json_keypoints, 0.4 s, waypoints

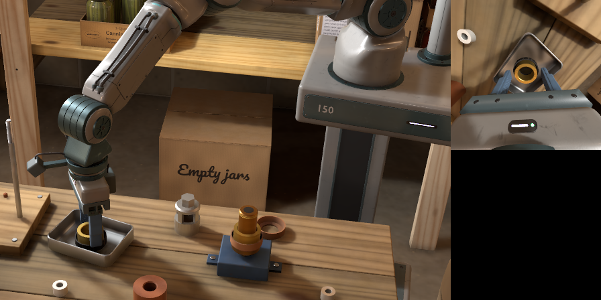R 586 -424 38, 0 -1 -100, -80 -60 0, 63. Base. Camera 1580 41 879, -83 -19 -52, -25 97 5
{"arm": {"points": [585.3, -423.8, 158.0, 619.2, -399.4, 38.0, 552.5, -449.5, 38.0]}, "base": [0.0, 0.0, 0.000]}

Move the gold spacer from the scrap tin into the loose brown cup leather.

{"arm": {"points": [585.2, -424.4, 159.4, 619.1, -399.8, 39.5, 552.7, -450.4, 39.4]}}
